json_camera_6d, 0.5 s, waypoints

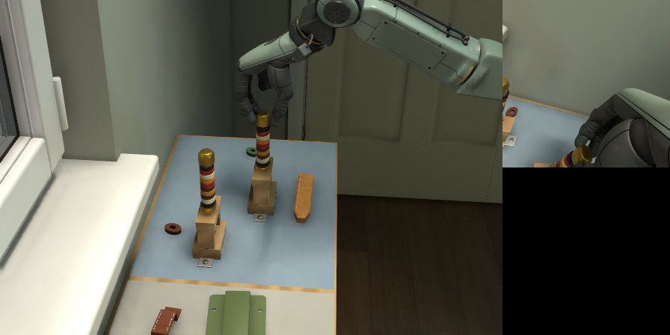R 23 -91 1295, 0 84 54, -84 -29 46, 17, tips 18 37 148, 31 74 150, 8 73 150, -13 51 68. Camera 813, 0 -84 -54
{"arm": {"position": [0.023, -0.091, 1.295], "rotation": [-0.539, 0.455, -0.709, -0.842, -0.286, 0.457], "gripper": 0.017, "thumb": [0.018, 0.037, 0.148], "index": [0.031, 0.074, 0.150], "middle": [0.008, 0.073, 0.150], "ring": [-0.013, 0.051, 0.068]}}

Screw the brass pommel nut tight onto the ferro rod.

{"arm": {"position": [0.021, -0.091, 1.294], "rotation": [-0.946, 0.180, -0.270, -0.325, -0.508, 0.798], "gripper": 0.002, "thumb": [0.019, 0.041, 0.148], "index": [0.031, 0.072, 0.149], "middle": [0.008, 0.072, 0.150], "ring": [-0.013, 0.051, 0.068]}}
